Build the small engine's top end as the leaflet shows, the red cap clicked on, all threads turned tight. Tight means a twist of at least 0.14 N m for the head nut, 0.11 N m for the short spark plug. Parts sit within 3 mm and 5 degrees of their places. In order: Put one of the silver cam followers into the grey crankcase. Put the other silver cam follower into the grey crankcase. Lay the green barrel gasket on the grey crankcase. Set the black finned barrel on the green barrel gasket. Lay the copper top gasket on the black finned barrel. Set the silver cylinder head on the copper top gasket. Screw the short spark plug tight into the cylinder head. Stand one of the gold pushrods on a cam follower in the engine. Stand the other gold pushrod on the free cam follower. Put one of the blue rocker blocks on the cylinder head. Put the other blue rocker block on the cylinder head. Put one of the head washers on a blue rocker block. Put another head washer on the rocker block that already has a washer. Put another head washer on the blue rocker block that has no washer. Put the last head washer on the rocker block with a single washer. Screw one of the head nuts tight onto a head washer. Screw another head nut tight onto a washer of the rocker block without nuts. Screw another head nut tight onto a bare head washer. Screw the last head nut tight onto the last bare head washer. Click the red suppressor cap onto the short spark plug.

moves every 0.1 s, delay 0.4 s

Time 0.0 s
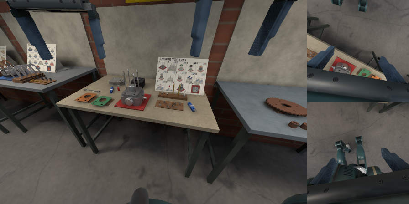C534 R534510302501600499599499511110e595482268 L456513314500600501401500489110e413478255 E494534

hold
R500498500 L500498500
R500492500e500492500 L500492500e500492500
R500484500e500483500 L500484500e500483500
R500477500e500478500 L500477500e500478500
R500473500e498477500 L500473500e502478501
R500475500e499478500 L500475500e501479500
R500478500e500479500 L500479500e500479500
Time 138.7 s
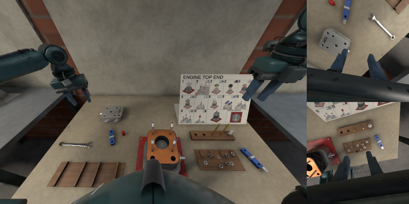C541 R583556315500600500600500500041e629524261 L416585345500600499420500440047e380534278 E500541

L499521517501460500497
L499522517501463500500
L498526517500468500500
L498535518500481500500
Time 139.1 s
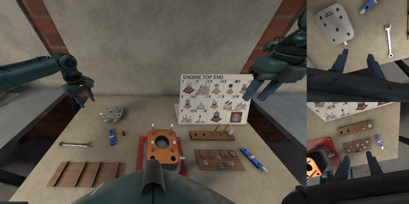C541 R583556315500600500600500500041e629524261 L416592351500600500461500408047e384536283 E500541

L499542518
L499538513501499501500
L499528506
L499514502
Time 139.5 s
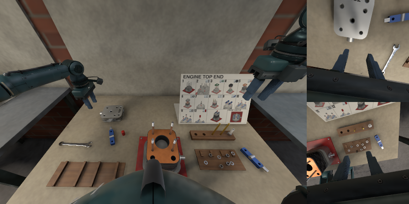C541 R583555315500600500600500500041e629524261 L415604359500600500505500400044e388541289 E500541

hold
L500500500
hold
hold
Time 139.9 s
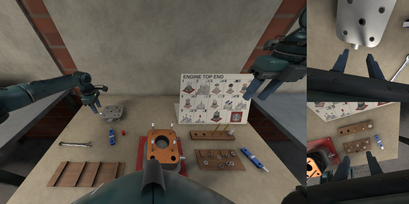C541 R583555315500600500600500500041e629524261 L415616362500600500506500400044e392546292 E500541

hold
L502509503
L504518506e510506508
L504523505499500499500e511508508
L501521502
L500518500500500500500
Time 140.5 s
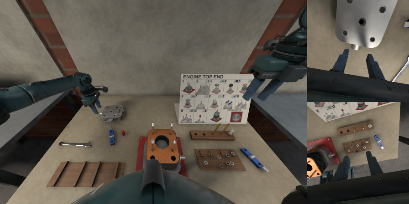C541 R583555315500600500600500500041e629524261 L415617363500600500506501400044e393547292 E500541

L500512500
L500507500
hold
hold
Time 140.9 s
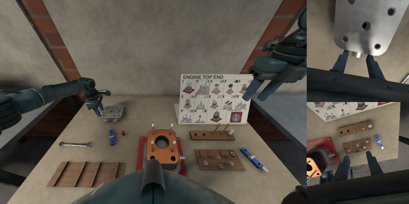C541 R583556315500600500600500500041e629524261 L416626364501600499506499400044e396551295 E500541

L500499500500500500460
L500500500500500500460
L500500500500500500461
hold
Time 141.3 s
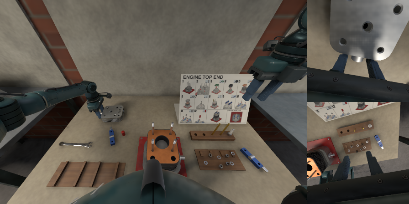C541 R583556315500600500600500500041e629524261 L416629364500600500506500400044e396552295 E500541

hold
hold
hold
hold
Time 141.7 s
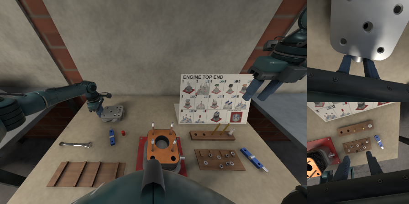C541 R583556315500600500600500500041e629524261 L416628364500600500506500400028e396552295 E500541

L501500501500504500500
L503500504500508500500
L507500508500515500500
L512500511500521500500
L517499513500526500500
L522499513500529499500
L526499513500530499500
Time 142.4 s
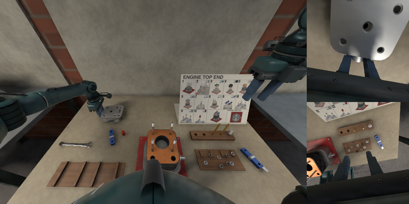C541 R583556315500600500600500500041e629524261 L417629365500600500499500400028e399553296 E500541

L529499512500530500500
L532499511500530500500e525499511
L534499508500530499500e524498511
L537499506500529499500
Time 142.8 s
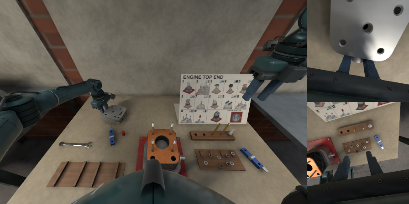C541 R583556315500600500600500500041e629524260 L423629371500600499462499407028e407554301 E500541

L539499503500528500500
L540499500500528500500
L540499498500527499500
L540499495500525499500
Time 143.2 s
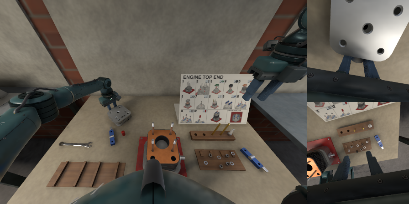C541 R583556315500600500600500500041e629524260 L436629375500600499427499432028e417555305 E500541

L539499493500524499500
L536499491499522499500
L532499491499519499500
L524499492500513499500
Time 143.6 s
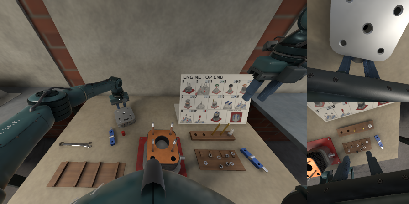C541 R583556315500600500600500500041e629524260 L452629375499600500406499466028e425555308 E500541

L517498494500508500500e504496501
L509498496500504500500e502496501
Le501498501
hold
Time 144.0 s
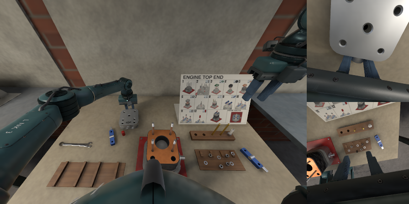C541 R583556315500600500600500500041e629524260 L465629372500600500400499496028e429556308 E500541

hold
hold
hold
L501497499
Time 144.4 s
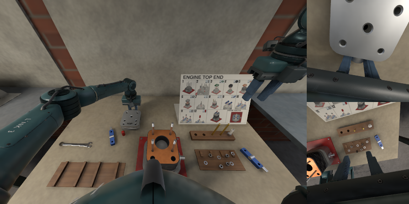C541 R583556315500600500600500500041e629524260 L468629371499600500400499502028e430555309 E500541

hold
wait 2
R486507505500500502500
R470515510500500504500 L500497500500500499508
R459521514500500505500
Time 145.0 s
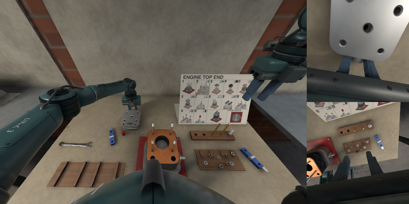C541 R583556315500600500600500500041e629524260 L468629370499600500400499502028e429555309 E500541

R454522516501500506500 L500498500500499500512
R452523517501500507500e484495527
R452524518500500507500 L500499499499500500507
R452524518500501507500 L499492500
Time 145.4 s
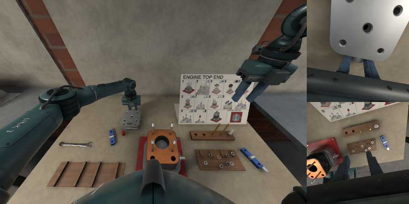C541 R572561319495600499600505500041e626523267 L468628370500600500400500502028e429555309 E500541

R451524518501501507500 L499482500
R451524518501500508500 L498475497500500498500
R451524518501500508500e474506529 L495474493500500495500
R452524518501500507500 L488477482500500484500
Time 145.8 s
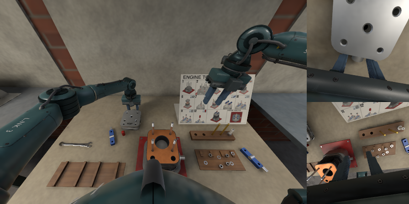C541 R552572326486599499599514500041e618522279 L468627370500600499400500501044e429554309 E500541

R452523517501500507500 L481480471499500474496e430500471
R451523518500501507500 L475483466499499471500
R451523518501501507500 L476486466499499474500
R452524518501500507500 L481496474500500484500
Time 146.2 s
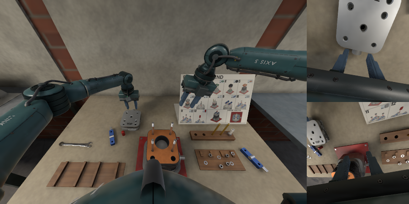C541 R531582333475597500597525500041e607525292 L466616367511599500401511502044e416550306 E500541

R452525518501500507500 L488504483500500493500
R453526518501500507500e463517518 L495505492
R454526518501501507500 L498503498499500500500
R455527517501501506500
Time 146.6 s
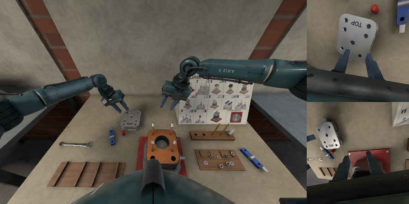C541 R510592341466594500594534499041e593531303 L456611354544590500410544501040e392553291 E500541

R459529516501500504500
R469528512
R481524508
R493515504
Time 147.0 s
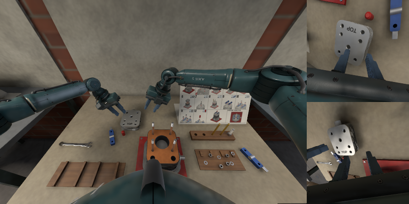C541 R490603348457590500590543499041e577540309 L455612352545589499411545501040e390553289 E500541

R499505502
hold
hold
hold
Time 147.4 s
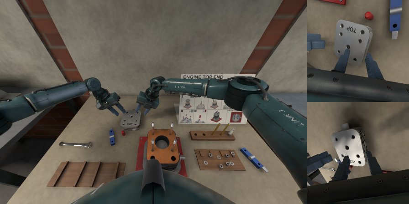C541 R480613351456590500590544499041e567547311 L455612352545589499411545501040e390553289 E500541

hold
L500502500
R499500500
hold
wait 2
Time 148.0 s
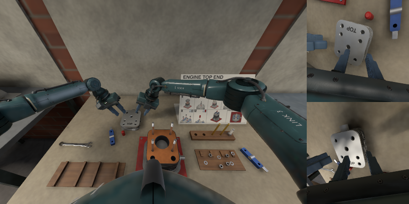C541 R481613351456590501590544499041e567547311 L455612352545589499411545501040e390553289 E500541

R495508498499500500500 L501508500
R490516496 L503517500501500501500
R491522497 L503522500
R495522499 L503520500
R496518500 L504514500
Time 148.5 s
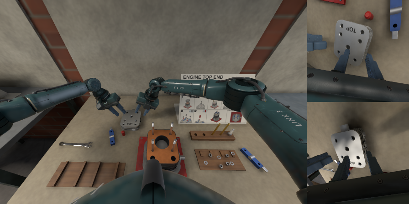C541 R480613351456590501590544499041e566548311 L455613352545589499411545501040e390554289 E500541

R493512500 L506509500
R495505500 L505504500
hold
R500500500
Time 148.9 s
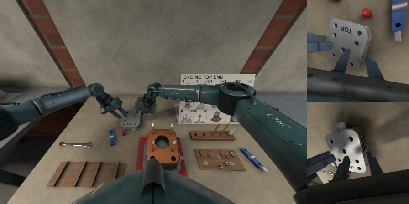C541 R477623350456590500590544499041e562553311 L456622352544590500410544501040e392558290 E500541

hold
R500500500500500501493 L500500500500500500494
R499500500 L501500500
R497500500500500500500 L503500499
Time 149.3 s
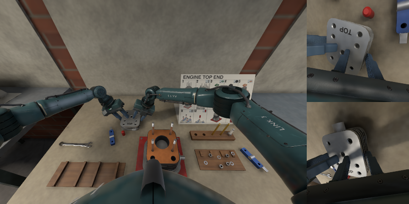C541 R475624350456590500590544499041e560554311 L458623352544590500410544501040e393558290 E500541

R493499500 L506499499
R490499500 L509500499
R488499500 L512500499
R485499500 L515500499
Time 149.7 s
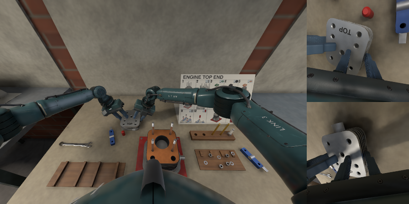C541 R475624350456590500590544499035e560554311 L457623352544590500410544501035e393558290 E500541

R483498501500500503507 L517500498
R481498501 L520501498500501496507
R479498500 L521501498
R478498499 L522501497
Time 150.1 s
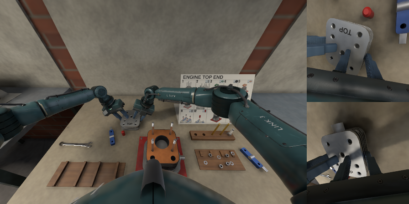C541 R475624351459591500591541499038e558554311 L458623352541591500409541500038e393558291 E500541

R477498499 L523501497
L524501497
L524501497499503493500
L524501497499503493490
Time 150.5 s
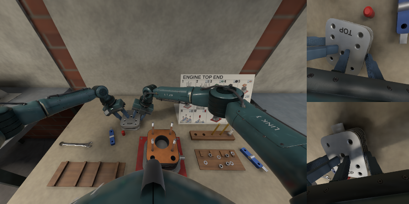C541 R475624352461592499592539499040e556553311 L458623353539592501408539499040e394558291 E500541

R477498498501500508490
hold
hold
L525500497500503493504
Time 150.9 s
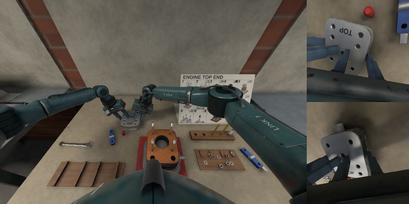C541 R474624352462592499592538499041e555553311 L458623353538592501408538499040e394557292 E500541

R477498498501500508504
hold
L524501496500503492490
R478498497501501508490
hold
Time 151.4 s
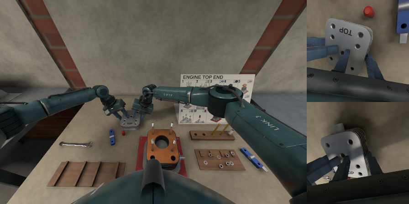C541 R474624352461592499592539499040e555553311 L458623353538593501407538499041e394557292 E500541

R478498497501500508500
R477498497 L525501496500503493504
R477494497 L525497496
R477487497500500507505 L525490496
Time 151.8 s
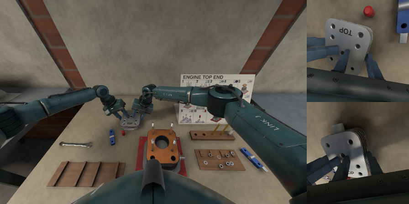C541 R475624352462592499592538499040e556553311 L458623353539592501408539499040e394557292 E500541

R477478497501499508500 L525481497499504492490
R477469497 L526471497
R478462496501500509490 L526464496500503492494
R478456495500500509492 L527459495
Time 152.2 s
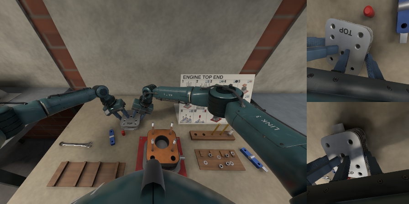C541 R475624351462592499592538499039e555553311 L458623352538593501407538499041e394557291 E500541

R479451494 L528455494
R482450492501499509500 L529453492e500486502
R484451491 L531453491e501483503
R487453489 L533454489
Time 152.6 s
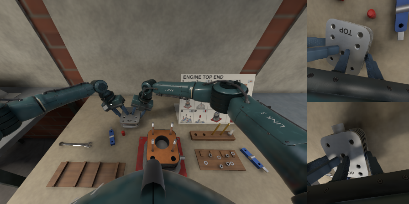C541 R475614351462593499593538499040e558546311 L458613352538593500407538499041e393553291 E500541

R489454486 L534455487
R492454484 L537456485
R495456482 L539458482
R497459480 L541460480501502491500
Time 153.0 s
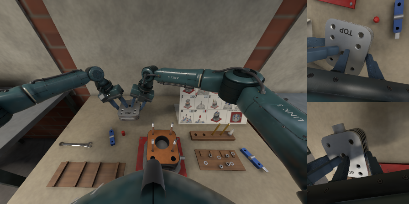C541 R477597350462593499593538500042e563537311 L460596350537593500407537499042e392545292 E500541

R499461478e522484493 L542462479
R501464477e523485492 L543464477
R502468477 L543468477
R500474479 L541474480
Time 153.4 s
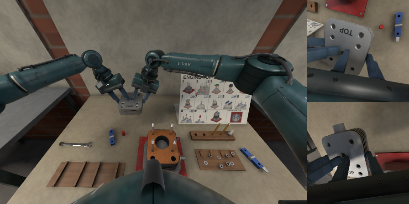C541 R483581345462593499593538499042e572528309 L466580345537593500407537499042e393539292 E500541

R496480483 L537481483
R492485486 L532484486
R493484484500498509500 L534484484
R500479479 L540479479e510491506
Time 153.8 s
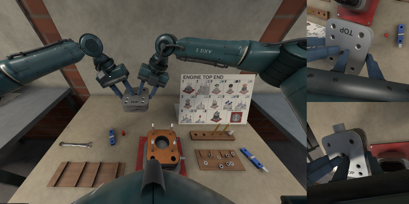C541 R492569337462593500593538499042e582522305 L475569338537593500407537499042e395534294 E500541

R506475474 L546475475
R509474472 L548474473
R509476472 L547476472
R509479472e526497482 L547478472
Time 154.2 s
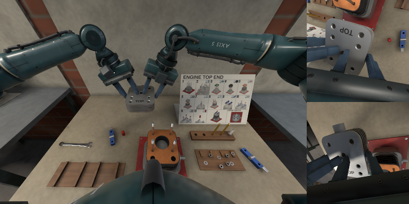C541 R498564332462593499593538500043e590520302 L481564332537593500407537499043e398531295 E500541

R506485475 L544483475
R500493481 L537492481
R492498488 L529497488
L523497494
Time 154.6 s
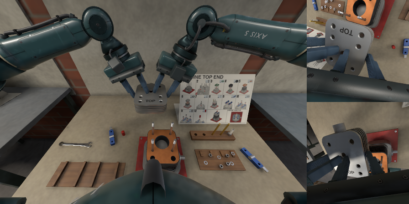C541 R511555320462593499593538499043e601517294 L494555321537593500407537500043e404524299 E500541

hold
R482496497
hold
hold
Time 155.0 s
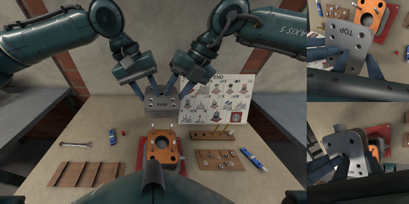C541 R516555316462593499593538499043e606518290 L499554316537593500407537500043e407523300 E500541

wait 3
B495500500
B483501500
B467501500
L518493494501501491500 B456501499
B454501499
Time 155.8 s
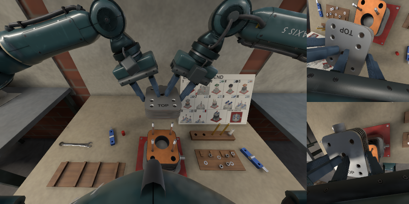C541 R517555316462593499593538499043e607518289 L499554316537593500407537500043e408523300 E500541

B462501499
B477501500
hold
hold
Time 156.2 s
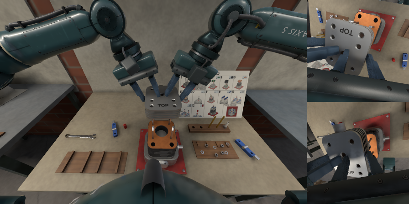C541 R517555316462593499593538499043e606518290 L499554316537593500407537500043e408523301 E500541

hold
hold
hold
hold
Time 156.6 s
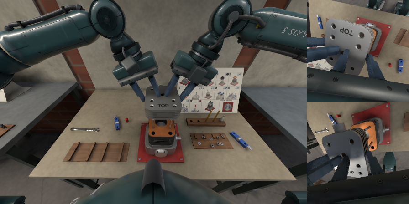C541 R517555316462593499593538499043e607518290 L499554316537593500407537500043e408523300 E500541

hold
hold
hold
hold
hold
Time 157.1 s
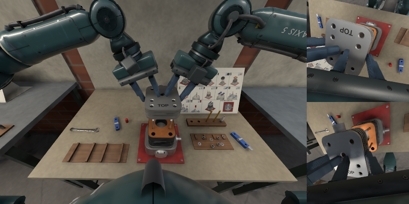C541 R517555316462593499593538499043e607518290 L499554316537593500407537500043e408523300 E500541

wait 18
R482497498 L519496498
R483502498 L519502498
R485508498502498509500 L520508497
R486511497 L519510497
R486511497501499509500 L519509497501502492500
R485508498 L518507497
R485505498 L518504498
L517500498
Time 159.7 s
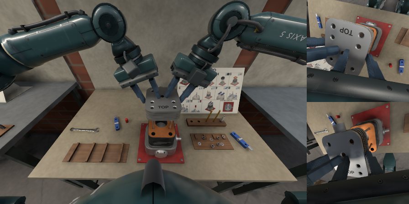C541 R517558316462592499592538500042e608520289 L500558316537593500407537500042e407525300 E500541

hold
R483496498
hold
L517495497
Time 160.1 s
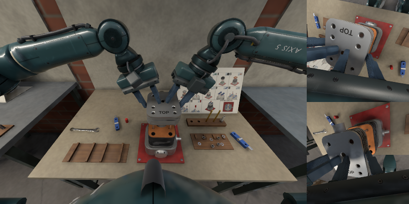C541 R518563316461592499592539500042e609522289 L500562316537593500407537500042e407527301 E500541

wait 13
R484498498501499509500 L517497498501502492500
R483500498 L516499498
R483500498 L516500498
R483500499 L516500498
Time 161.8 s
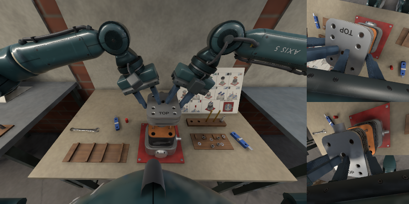C541 R518563316461592499592539500042e609522289 L500562316537593500407537500042e407527301 E500541

R484500498501499508500 L517500498
R484501498 L517500497
R484500498 L517500497
R484500498 L517500497
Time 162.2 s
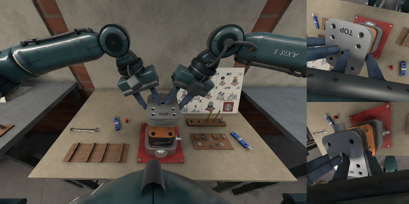C541 R518565316460592500592540500042e610523289 L500564316537593500407537500042e407528301 E500541

R484498498
hold
hold
hold
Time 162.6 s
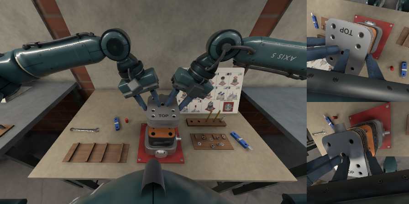C541 R518567316460592500592540499042e610524289 L500566316537593500407537501042e407528301 E500541

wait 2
R483497498 L516496497
R483504498 L516503497
R484512498 L517511497
R484516498 L517515497500502493500
R483516498 L517516497
R483515498 L517516497
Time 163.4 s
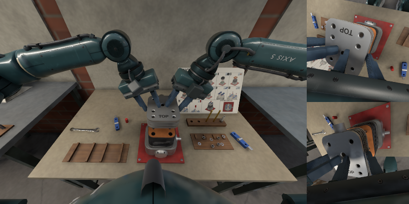C541 R518567316460592500592540499042e610525289 L500566316537593500407537501041e407529301 E500541

R484515498e500508502 L517514497
R484511498 L516511497
R483507498 L516507497
R483505498 L516505497
